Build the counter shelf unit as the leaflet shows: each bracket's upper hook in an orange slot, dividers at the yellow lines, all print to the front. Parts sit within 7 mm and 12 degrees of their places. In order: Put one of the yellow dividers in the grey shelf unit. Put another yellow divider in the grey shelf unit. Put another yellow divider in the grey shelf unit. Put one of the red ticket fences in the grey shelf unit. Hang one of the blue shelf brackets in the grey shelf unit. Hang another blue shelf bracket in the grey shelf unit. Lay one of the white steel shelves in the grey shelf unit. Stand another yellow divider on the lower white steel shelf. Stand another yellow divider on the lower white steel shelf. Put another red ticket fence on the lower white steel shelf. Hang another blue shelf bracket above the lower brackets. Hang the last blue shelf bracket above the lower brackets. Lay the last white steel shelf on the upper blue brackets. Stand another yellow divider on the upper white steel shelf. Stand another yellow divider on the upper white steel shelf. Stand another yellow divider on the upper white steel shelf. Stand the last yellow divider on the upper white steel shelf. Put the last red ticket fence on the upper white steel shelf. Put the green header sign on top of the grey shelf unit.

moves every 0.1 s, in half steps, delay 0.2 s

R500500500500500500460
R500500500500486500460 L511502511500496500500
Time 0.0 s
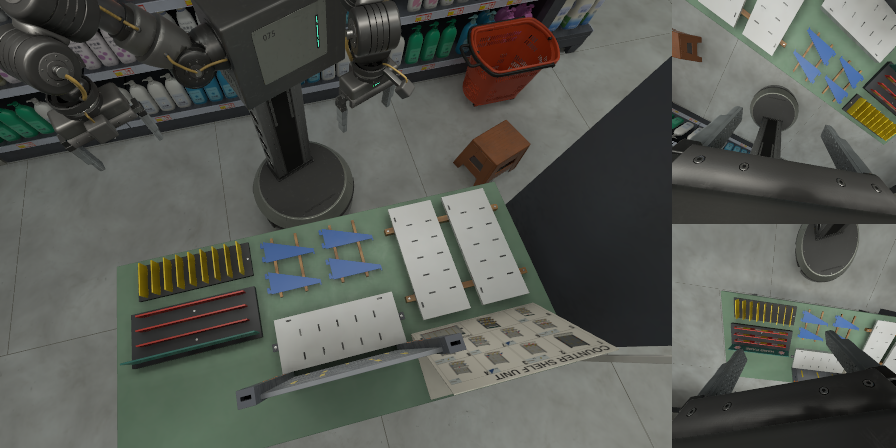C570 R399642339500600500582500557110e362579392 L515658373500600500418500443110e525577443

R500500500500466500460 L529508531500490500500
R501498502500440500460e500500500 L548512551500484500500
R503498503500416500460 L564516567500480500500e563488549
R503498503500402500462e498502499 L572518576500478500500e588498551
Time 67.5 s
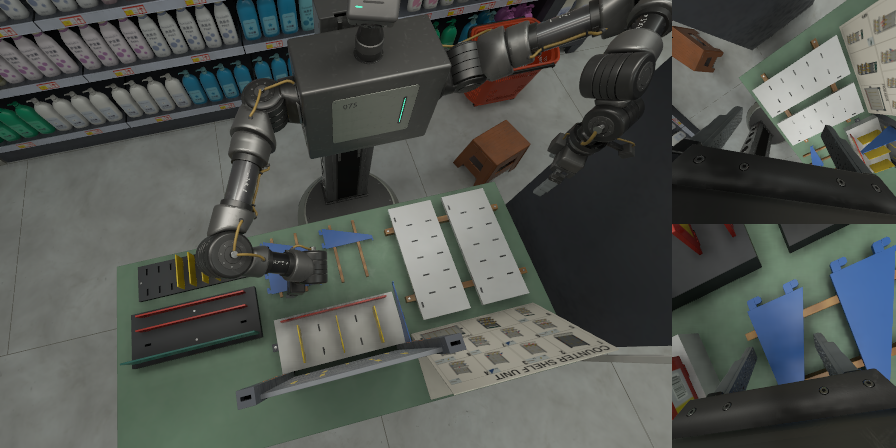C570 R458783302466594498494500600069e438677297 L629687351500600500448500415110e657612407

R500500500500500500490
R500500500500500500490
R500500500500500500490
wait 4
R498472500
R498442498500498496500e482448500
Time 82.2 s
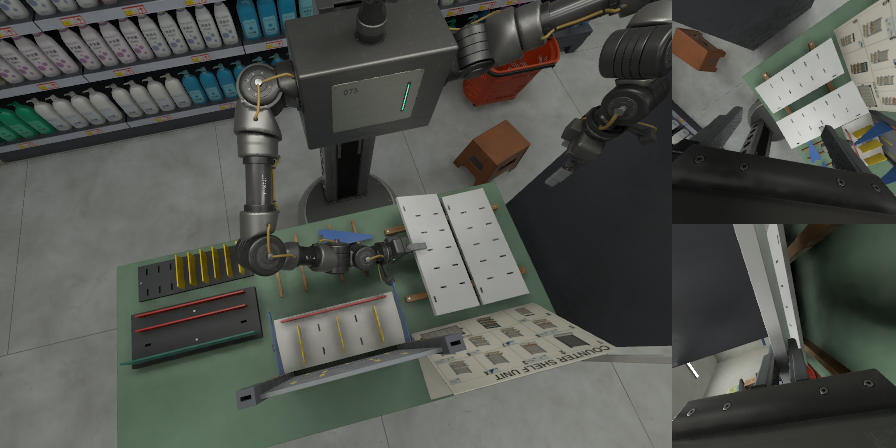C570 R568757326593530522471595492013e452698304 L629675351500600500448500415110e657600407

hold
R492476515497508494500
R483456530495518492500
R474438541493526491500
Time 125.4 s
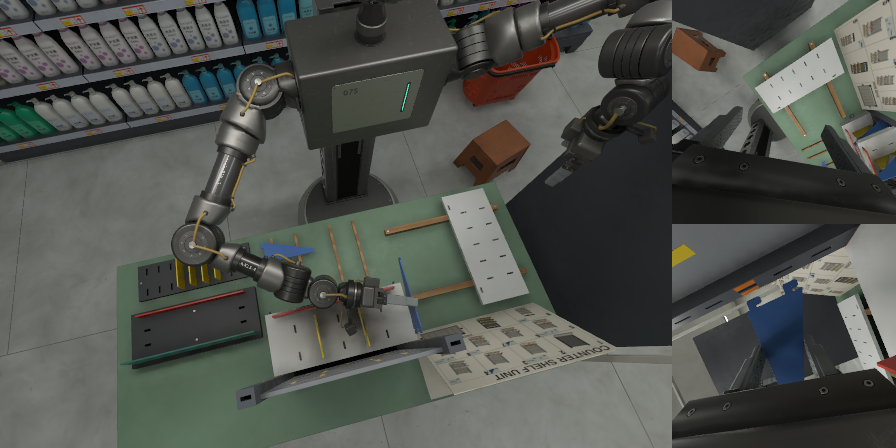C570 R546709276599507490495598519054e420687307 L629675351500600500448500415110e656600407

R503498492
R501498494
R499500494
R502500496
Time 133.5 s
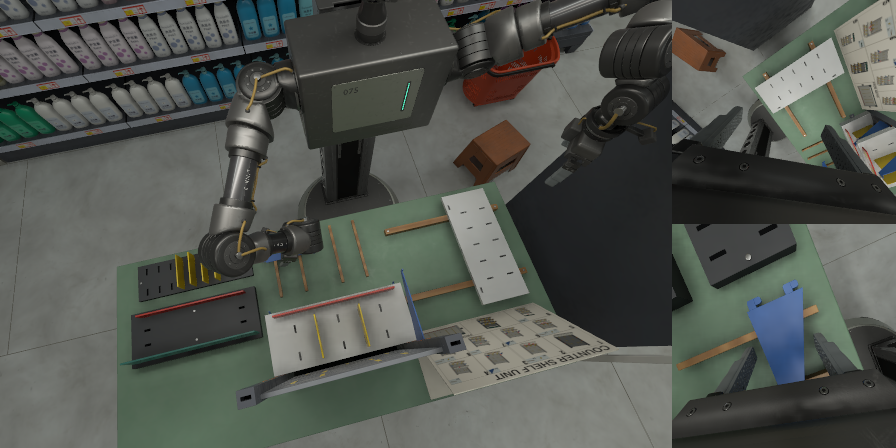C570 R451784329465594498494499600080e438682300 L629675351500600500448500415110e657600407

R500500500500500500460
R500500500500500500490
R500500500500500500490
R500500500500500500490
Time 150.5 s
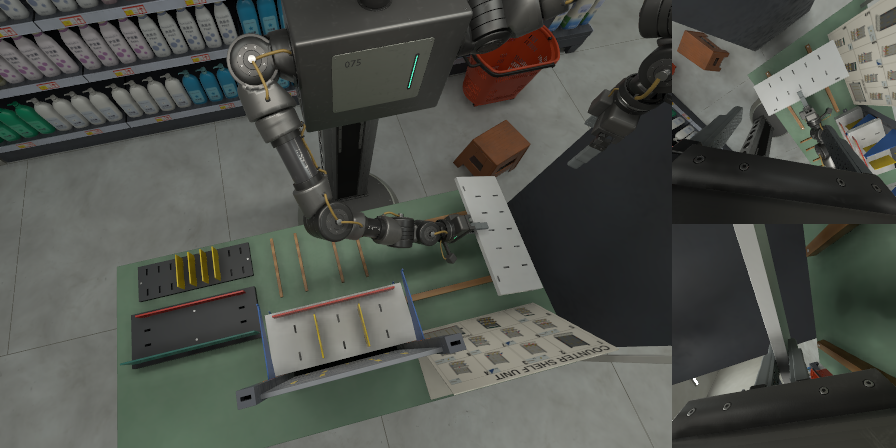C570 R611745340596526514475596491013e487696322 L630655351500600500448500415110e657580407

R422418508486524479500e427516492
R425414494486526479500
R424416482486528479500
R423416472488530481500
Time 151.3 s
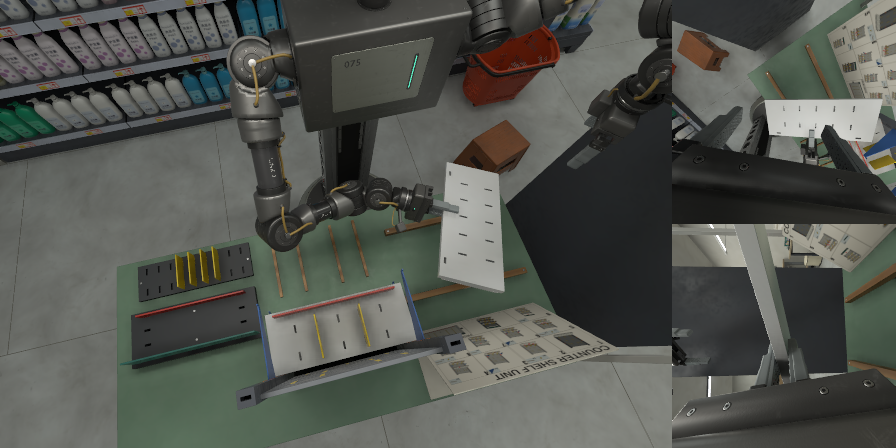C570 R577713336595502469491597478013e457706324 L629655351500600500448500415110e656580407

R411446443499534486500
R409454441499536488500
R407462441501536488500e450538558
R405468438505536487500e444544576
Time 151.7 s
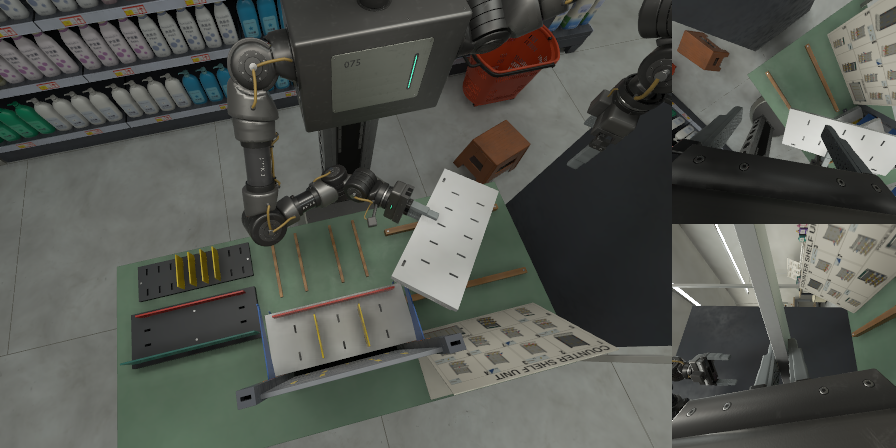C570 R558701324584494446493597478013e447712332 L629655351500600500448500415110e656580407

R401472436505536489500e444542582
R400478434505536489500e454534577
R400482434505536489500e465526566
R402488434507536489500e475522565
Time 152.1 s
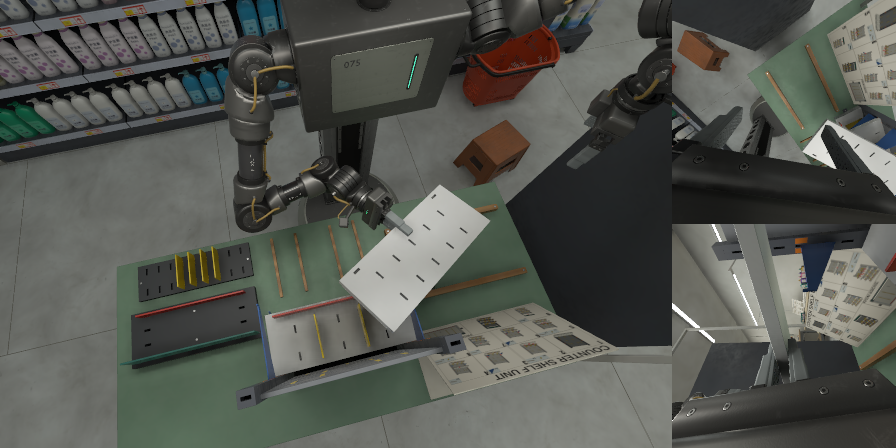C570 R538695311567493426493599485013e436720347 L629655351500600500448500415110e656580407

R402490432507536491500e482520562
R404496430507536491500e489514545
R408498427507534491500e493510531
R418506426507530491500
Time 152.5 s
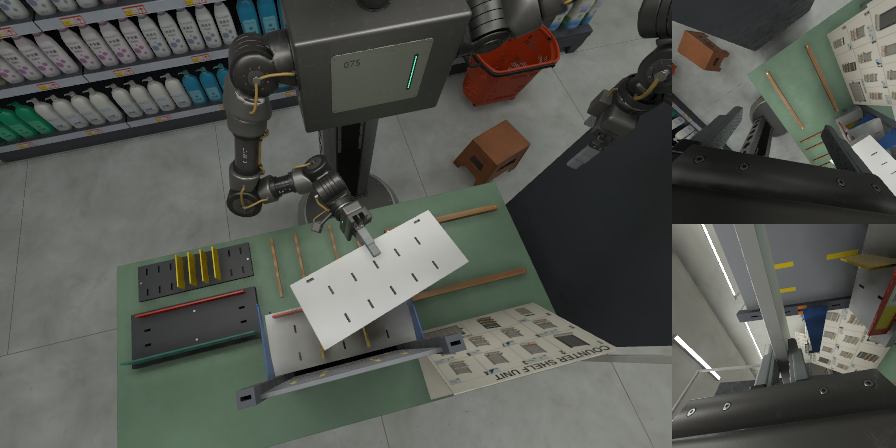C570 R518694296545496411496600494013e432724358 L629655351500600500448500415110e656580407

R432510431505526493500e496500502
R460512444502518498500e500502504
R484512463498508498500
R496506482496504498500
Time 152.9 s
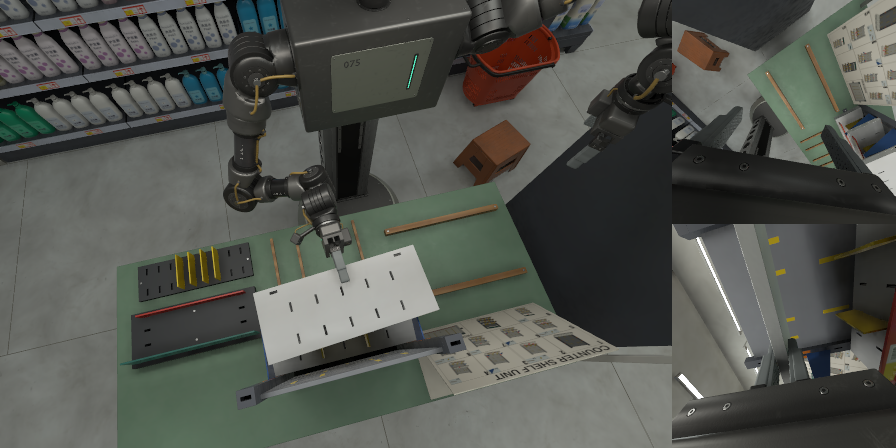C570 R501696281525501403501600501013e431724360 L629655351500600500448500415110e656580407

hold
R502496500498500500500
hold
R500496500496500502500
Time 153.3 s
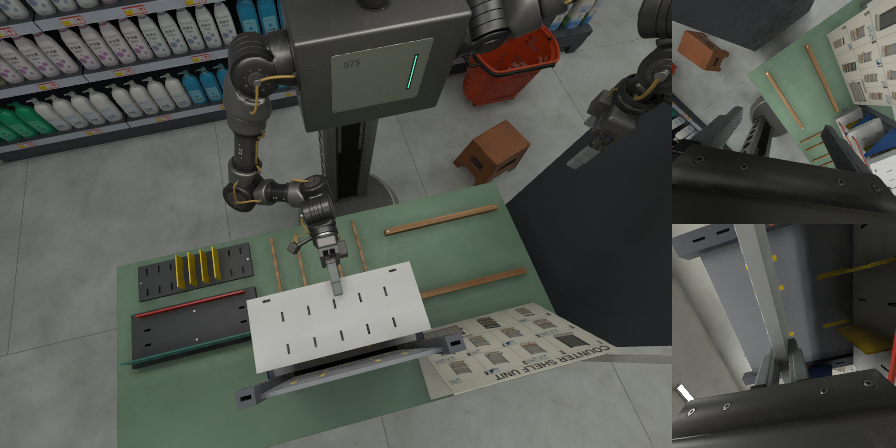C570 R500698278523501403501600501013e431724359 L629655351500600500448500415110e656580407

hold
R500496502496500500500
hold
R502498500496500500500
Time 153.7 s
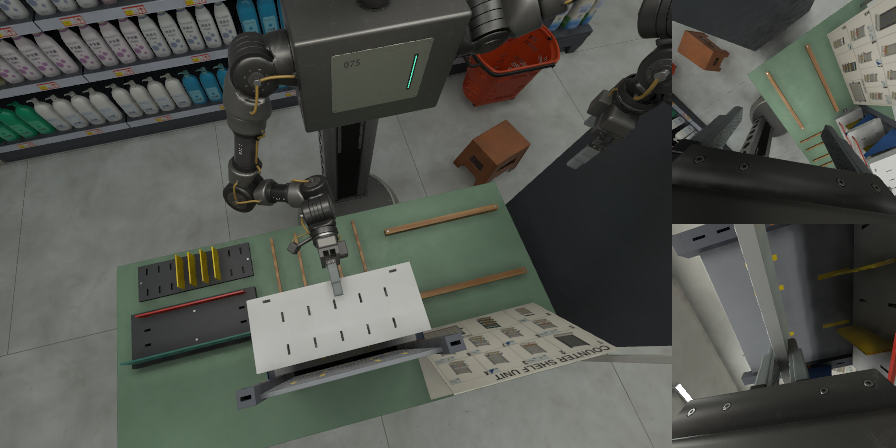C570 R500697278523500403501600501013e431724359 L629655351500600500448500415110e656580407

R505506489494500503500
R508512481
R506518481496500502500
R505520489
R502520496496500500500
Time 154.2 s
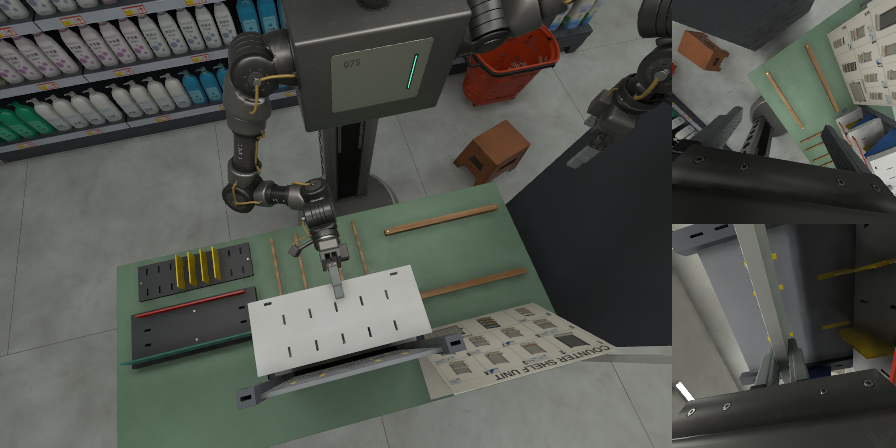C570 R501700275523499403499600499013e431723358 L629655351500600500448500415110e656580407

R500516502
R498508502
R500502502
hold
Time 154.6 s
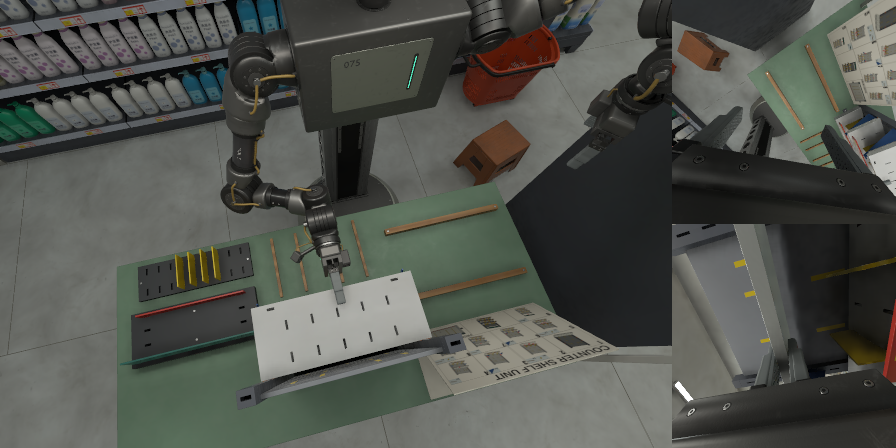C570 R502704274523498403500600498013e430723358 L629655351500600500448500415110e656580407

hold
R500502502498500502523
hold
hold
hold
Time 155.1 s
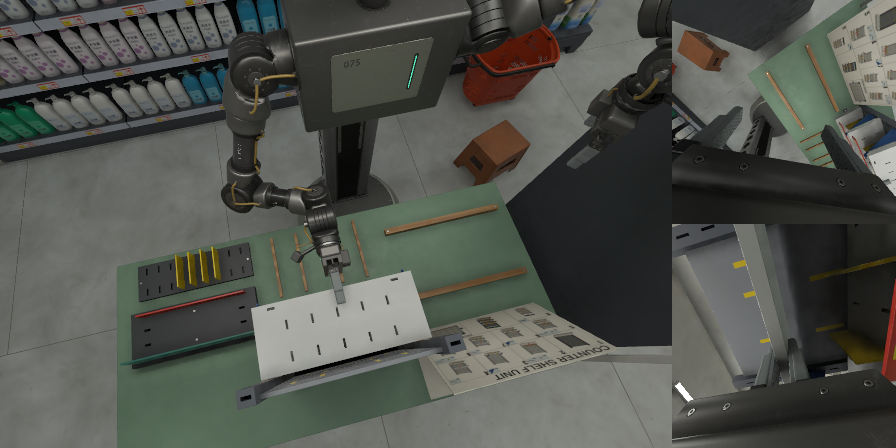C570 R502704274523499403500600499014e430724358 L629655351500600500448500415110e656580407

R500500498500500502500
hold
R497500506
R491498529
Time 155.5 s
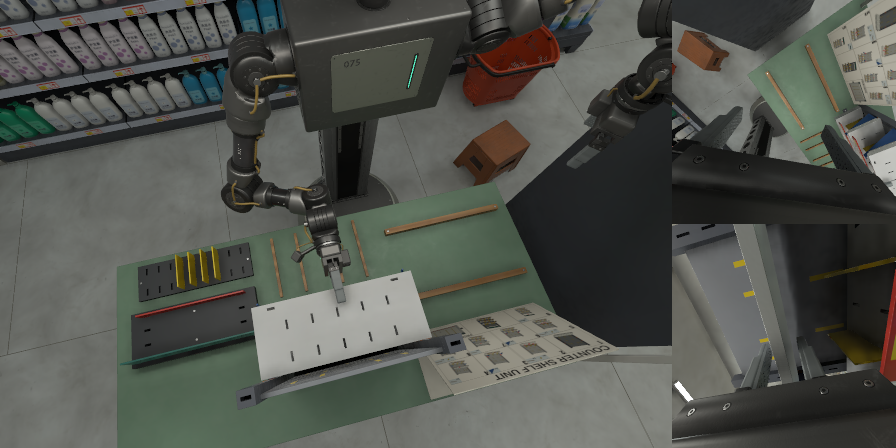C570 R502704274523499403499600499036e430723358 L629655351500600500448500415110e656580407

R485498552
R480500560500498502500
R472506559501496506500
R457522553505492513500
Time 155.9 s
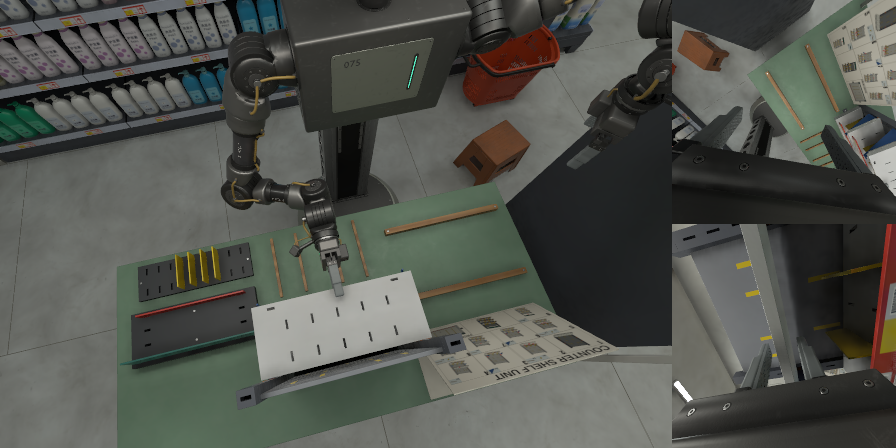C570 R500704281523499403498600499036e428725366 L629655351500600500448500415110e656580407

R442538544508486519500e393458519
R428550544509482525500e364432510
R420554543511480527500
R418556543511480529500
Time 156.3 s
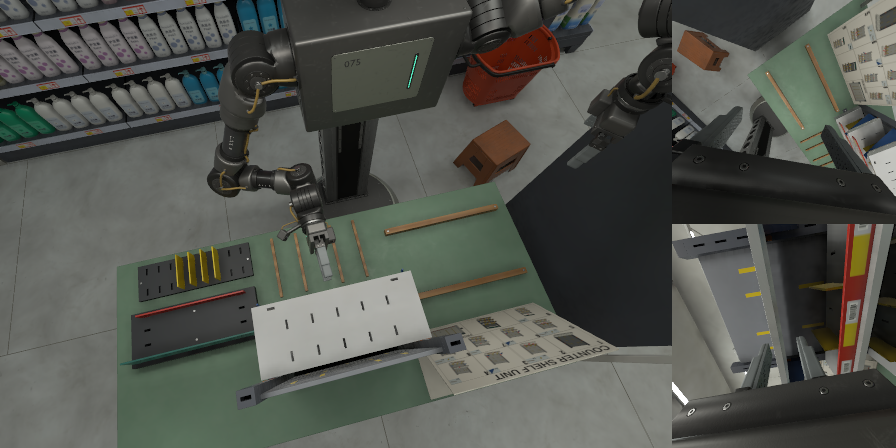C570 R490710292530506405487599502036e407717371 L629655351500600500448500415110e656580407

R418556541511480531500
R422554539511480531500
R419554537513480531500
R419554535513480531500
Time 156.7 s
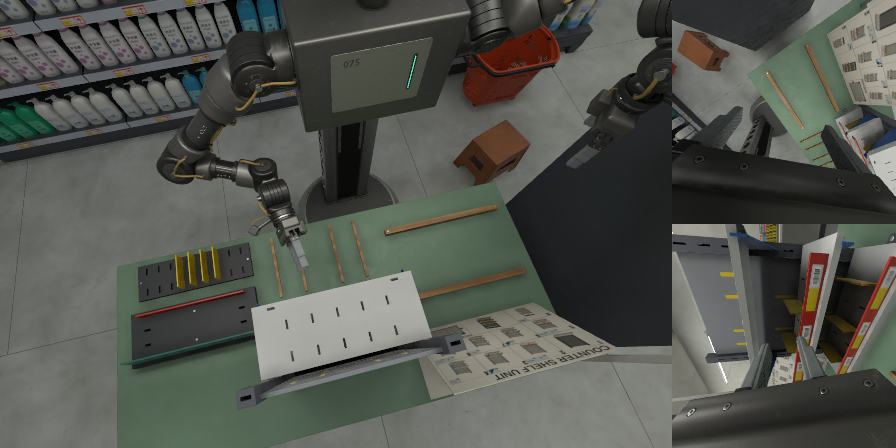C570 R473721301541521411466594507036e382695372 L629655351500600500448500415110e656580407

R419550535511480531500
R419550535511478531500
R419548535513478531500
R419544533513480531500
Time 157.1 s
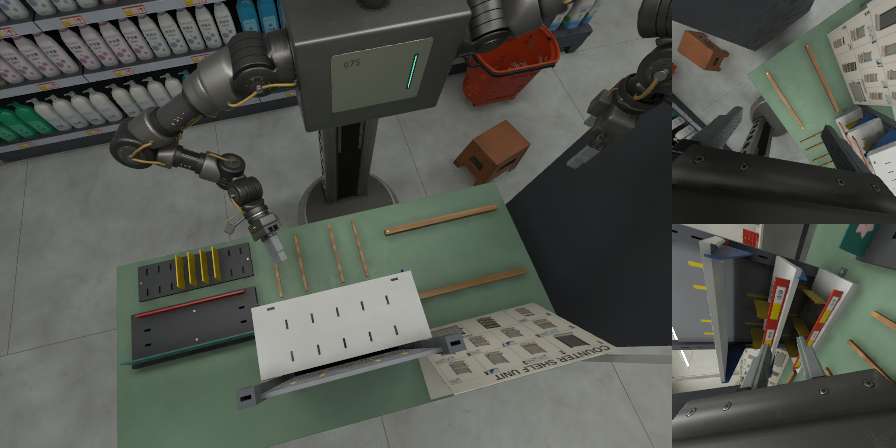C570 R456732309546538420445583508036e369672370 L629655351500600500448500415110e656580407

R421540531513482529500
R421538529513480531500
R422532526511480531490
R422526524511480531500
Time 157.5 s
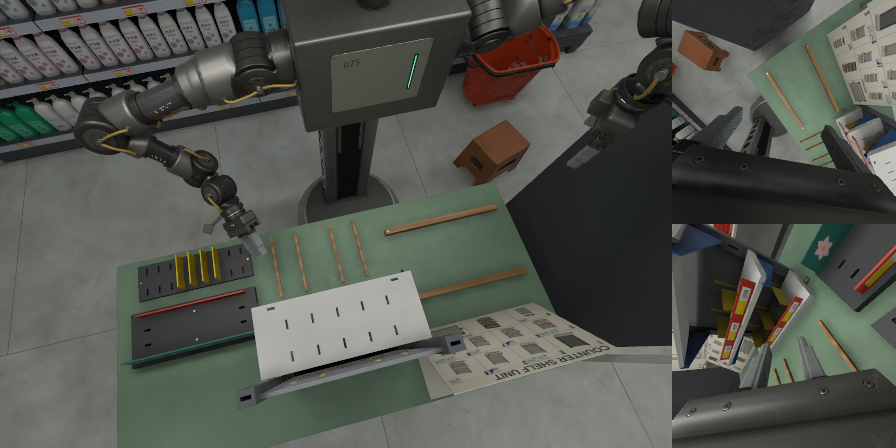C570 R439741315547555431427568505036e365655368 L629655351500600500448500415110e656580407

R424518520513482531500
R427508514513482531500
R433500509513482531500
R440496502513482531500
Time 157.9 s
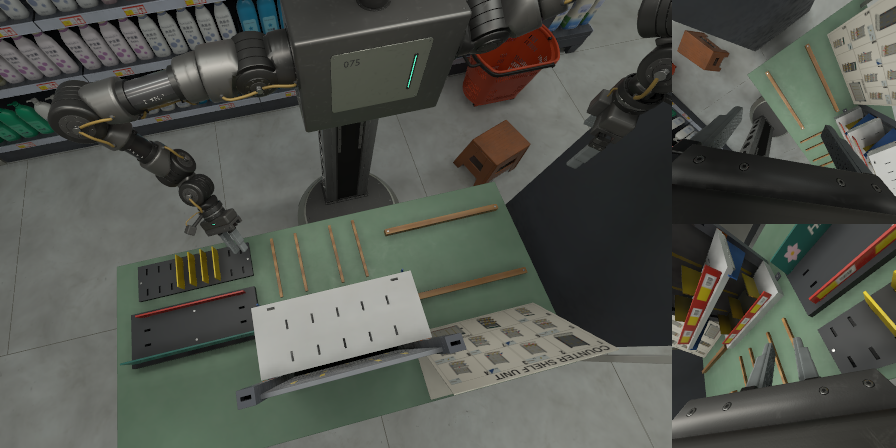C570 R423746320542571443413550499026e364640365 L629655351500600500448500415110e656580407

R445494498514482533500
R449500493516482533500
R453514493515484531500
R453532495515484531500
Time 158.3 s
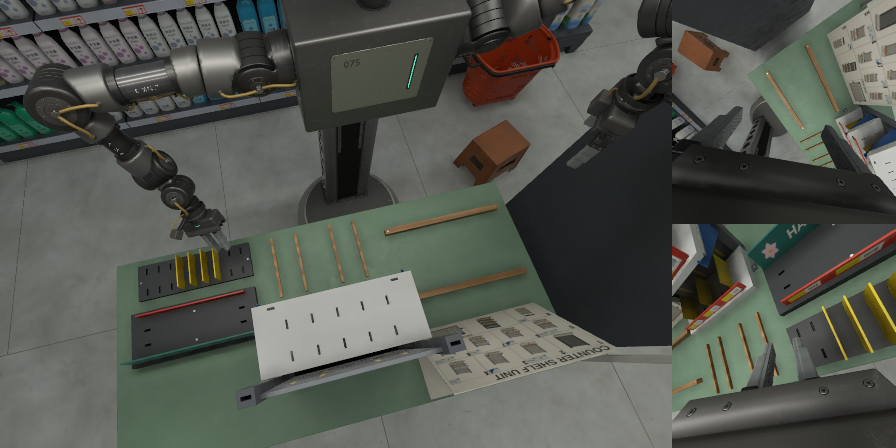C570 R410746320531584455405530491026e365629363 L629655351500600500448500415110e656580407

R456550499515484531500
R460570498513486531500
R468578499513488527500
R480568502508492517500
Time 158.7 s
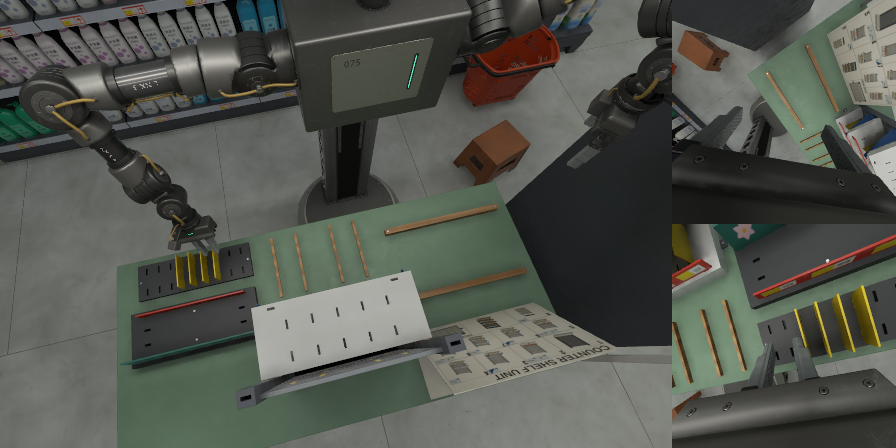C570 R401754319515593468402510482026e364637363 L629655351500600500448500415110e656580407

R490546501505496508500
R498524502
R500506500500500502500
hold
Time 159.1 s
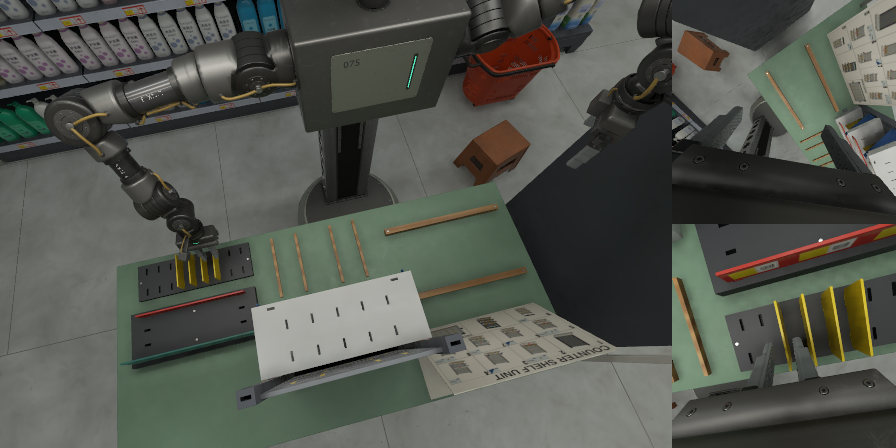C570 R397766319507596473403501477026e365648364 L629655351500600500448500415110e656580407

hold
R500500500
hold
R500510500
R502526498
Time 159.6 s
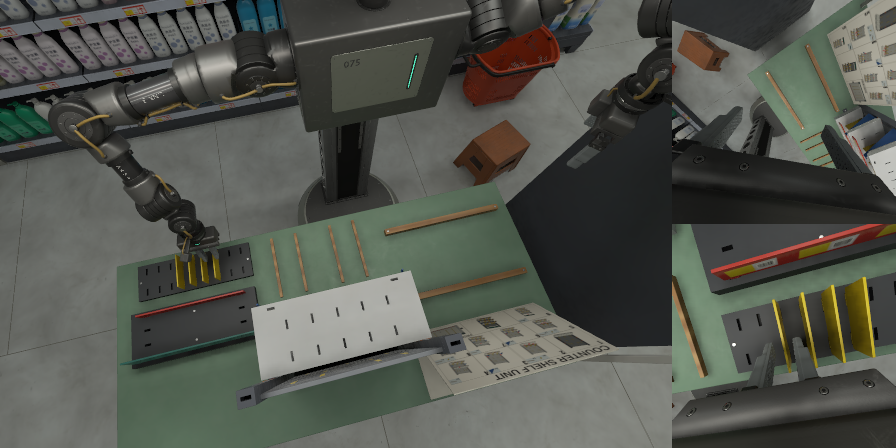C570 R397766320506596473403500477026e365648364 L629655351500600500448500415110e656580407

R502538498
R504544498
R502540498
R502532498
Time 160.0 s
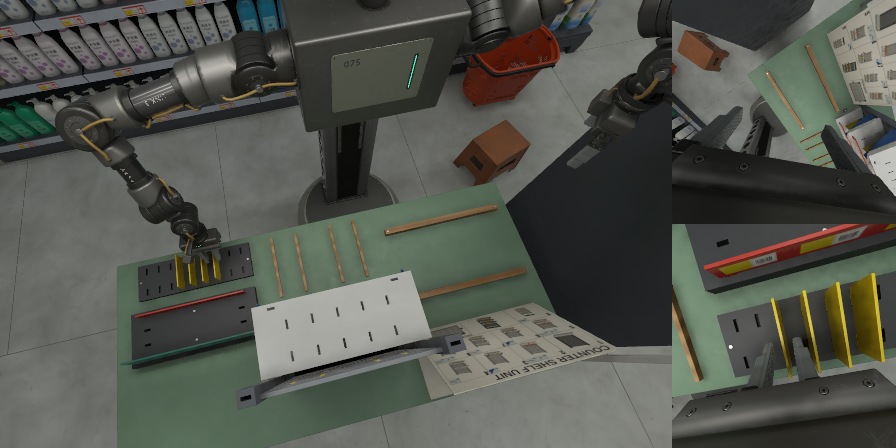C570 R397772319506596473403500477026e366655364 L629655351500600500448500415110e656580407

R500518498
hold
hold
R500500502498500500474
